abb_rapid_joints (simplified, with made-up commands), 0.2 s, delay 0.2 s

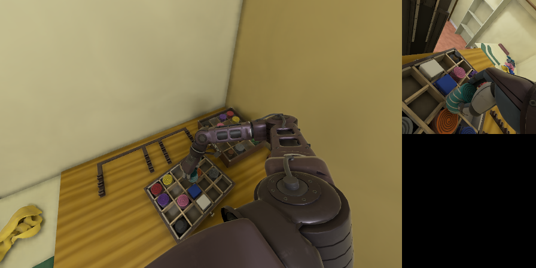R joints 50 56 -81 108 97 -56 -70, 343 -133 956, 0 0 -100, -31 95 0, 31, tips 13 16 104, 20 59 106, 6 60 106, -8 34 55, -18 33 49. Torso joints 828. Base. Camera 116 -43 1548, 54 -32 -78, -52 -85 0
MoveAbsJ [49.9,56.4,-81.4,108.0,97.1,-55.6,-70.1], v10, fine, tool0;
g_MoveTo 31.0;
Set_thumb [12.6,16.3,104.3];
Set_index [20.4,59.5,105.8];
Set_middle [5.5,60.2,105.6];
Set_ring [-8.1,33.7,54.8];
Set_little [-17.9,33.2,48.8];
Set_torso [828.1];
Set_base [0.0,0.0,0.0];

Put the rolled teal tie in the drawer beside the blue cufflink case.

MoveAbsJ [55.2,44.7,-83.4,99.0,100.5,-69.2,-85.1], v300, fine, tool0;
g_MoveTo 28.2;
Set_thumb [12.7,18.2,104.1];
Set_index [20.3,58.2,105.6];
Set_middle [5.5,59.7,104.6];
Set_ring [-8.1,33.8,55.0];
Set_little [-17.7,33.2,48.8];
Set_torso [826.6];
Set_base [-0.1,0.1,0.0];
